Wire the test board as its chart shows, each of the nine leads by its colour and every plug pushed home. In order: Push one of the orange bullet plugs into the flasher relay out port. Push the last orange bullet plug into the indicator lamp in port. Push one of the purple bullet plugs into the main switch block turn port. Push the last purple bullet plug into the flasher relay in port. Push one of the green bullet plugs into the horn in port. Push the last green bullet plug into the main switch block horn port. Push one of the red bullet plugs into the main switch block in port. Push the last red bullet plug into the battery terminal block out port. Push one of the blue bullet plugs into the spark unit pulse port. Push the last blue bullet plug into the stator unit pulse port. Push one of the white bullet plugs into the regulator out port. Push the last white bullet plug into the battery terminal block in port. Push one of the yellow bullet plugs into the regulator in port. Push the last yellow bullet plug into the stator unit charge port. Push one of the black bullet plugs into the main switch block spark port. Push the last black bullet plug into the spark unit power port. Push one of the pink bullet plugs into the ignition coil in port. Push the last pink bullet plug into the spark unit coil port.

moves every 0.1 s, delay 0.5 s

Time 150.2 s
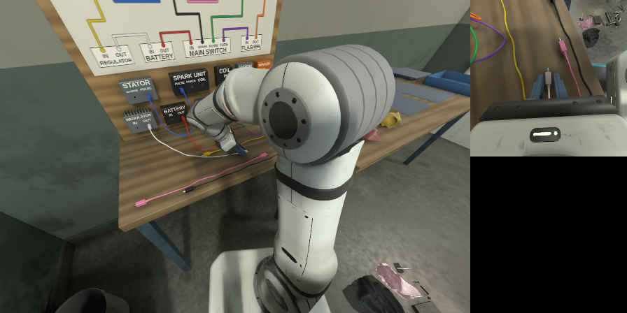C544 R509606364560579515525500403020e521518287

R496494501500499500500
R491483499500497500500
R484476496500491500500
R480477494501485500500
R480484495501481500500
R482489495500480500500
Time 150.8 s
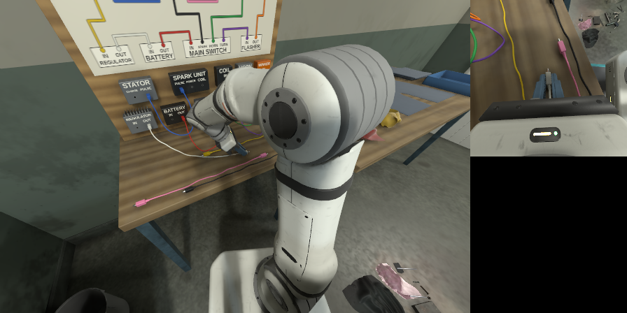C544 R509606364560579515525500403011e521518287

R483492496500480500500
R482493496500481500500
R482493496500480500500
R482493496500480500500
R482492495500480500500
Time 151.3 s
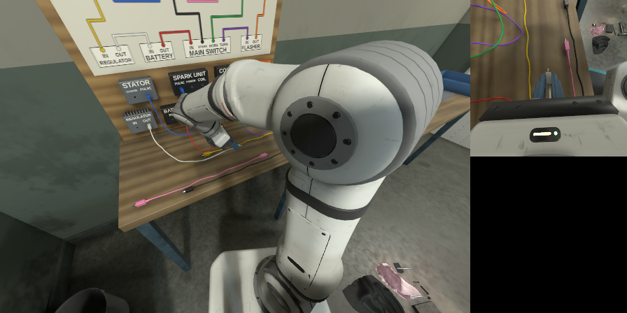C544 R501597362555578529546501411011e524516280

R482492495500480500500
R482493495500480500500
R482493494500480500500
R481493494500480500500
R481493494500481500500
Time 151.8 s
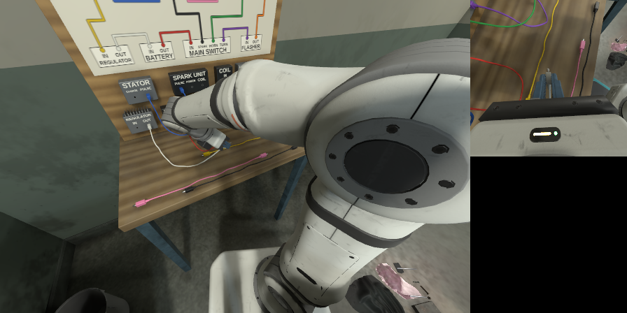C544 R492593359542578546574500433011e529515272

R481493494500480500500
R481492494500480500500
R482492494500480501500
R481493494500480501500
R481493493500480500500
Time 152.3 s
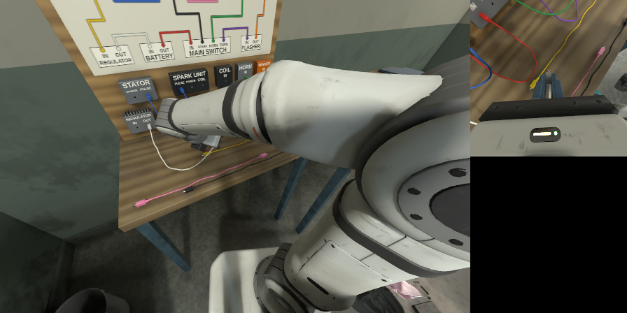C544 R482589357523578558593500463011e535515265

R481493493500480500500
R481493493500480500500
R481493494501480500500
R478493497501480500500
R476495503500481500500
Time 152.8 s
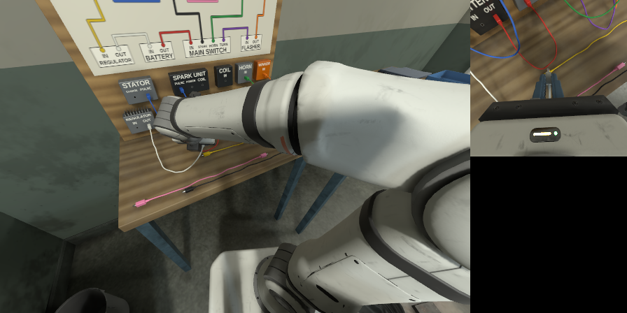C544 R472586353501578563600501498011e541515261

R472499517500484500500
R470503532500488500500
R470508543
R472511548
R473514548
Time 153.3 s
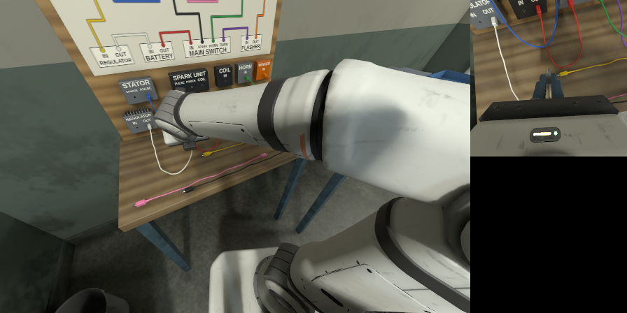C544 R462582351479577560594500533011e544515258

R475516546
R479514541
R482511535
R486506527
R489504521
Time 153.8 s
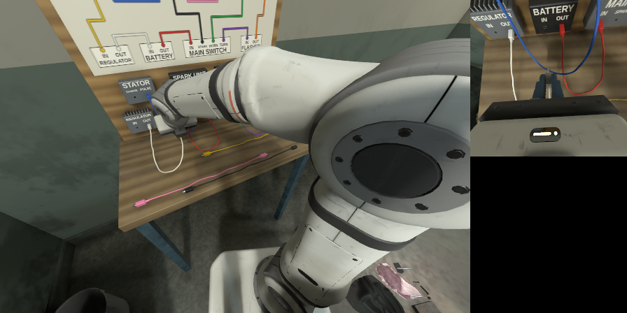C544 R447585369471578556589500546011e529515271

R494502512
hold
R500499500500499500500
hold
hold
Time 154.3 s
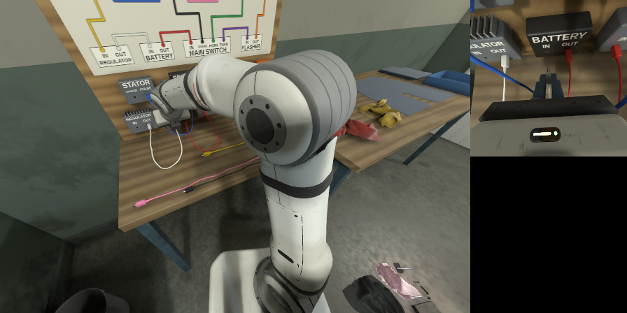C544 R437591387471578556589500546011e515519288

R498499504
R497498509
R496499512
R495499511
R495499510501500501500
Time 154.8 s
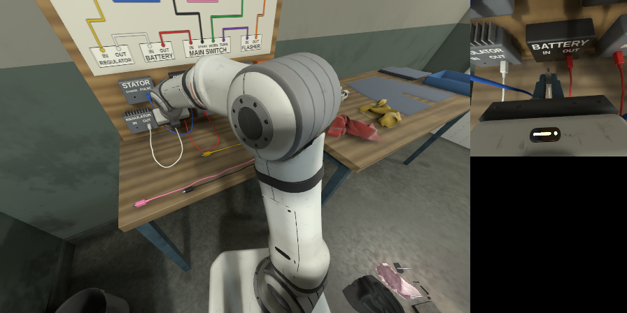C544 R436591390471578556589500546011e513520290

R496499509
R496500509
R496501511501501500500
R495501511
R495501512502500501500
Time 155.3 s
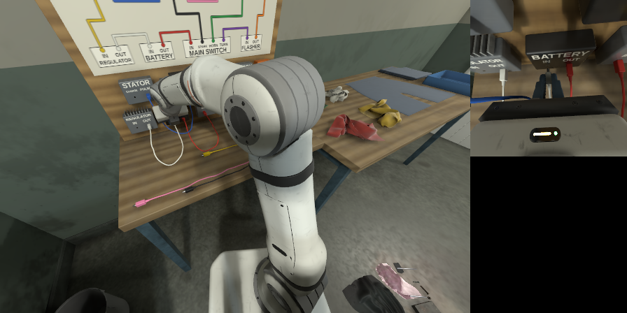C544 R434591394471578556589500547011e511522293

R498501505501500500500
R500501501501500500500
R501501500
hold
hold
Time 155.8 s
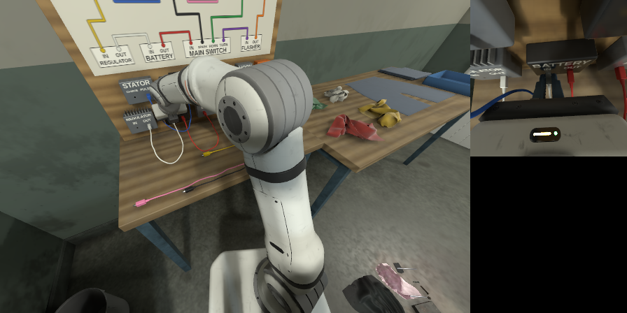C544 R432591397471577556589500546011e509523296

R502501500
R504501500
hold
R504501500499501499500
hold
hold
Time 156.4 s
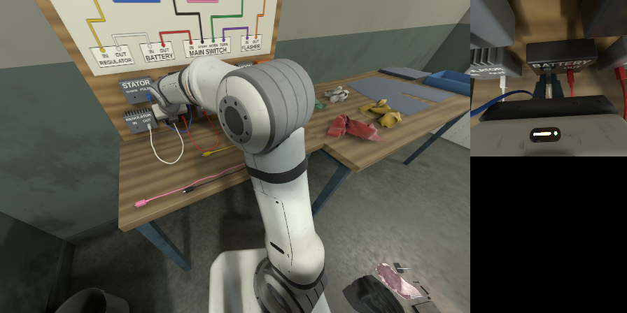C544 R432591397470577557588500547011e509523296

R500501504500501500500
R497501508501501500500
R497501509
hold
R498501506
R500501503501500500510
